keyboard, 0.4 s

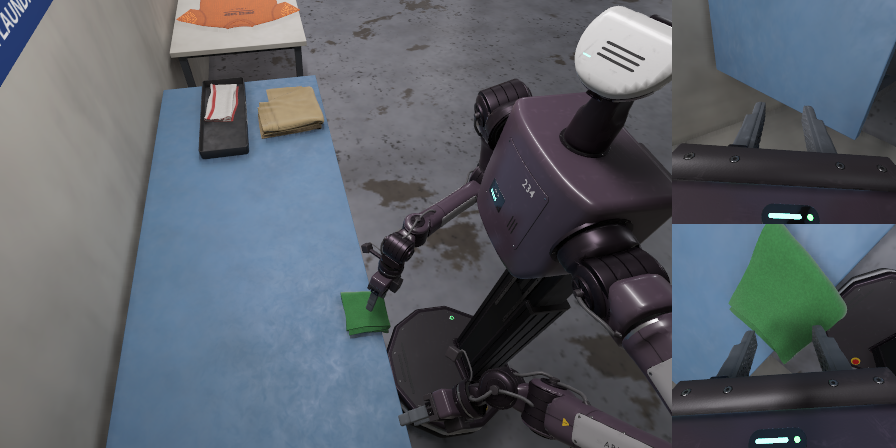R 119 1031 500, -22 94 -27, 58 34 74, 61. L 158 878 156, -70 71 -13, 69 71 13, 40. Base. Camera 1105, 0 80 60, 100 0 0

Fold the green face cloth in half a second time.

R> d13 f1 s2 k3 e13 j5 z5
